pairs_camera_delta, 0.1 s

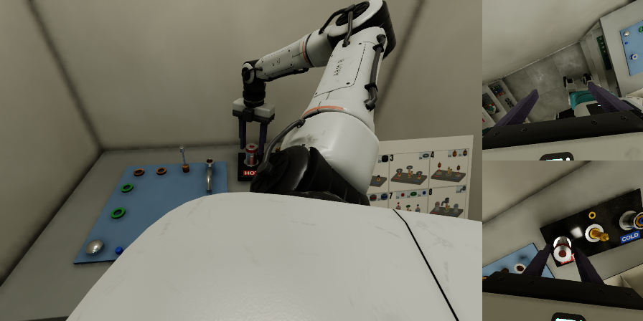R 39 -45 755, 0 80 60, 87 30 -40, 61. L -278 152 -183, 0 80 60, 18 -59 79, 128. Base. Head -79 37. Camera 1390, 0 -80 -60

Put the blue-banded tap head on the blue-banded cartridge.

R: position x=+0 y=-11 z=-9 rotation rx=-0.1 ry=+0.0 rz=-0.1 | L: position x=+0 y=+0 z=+0
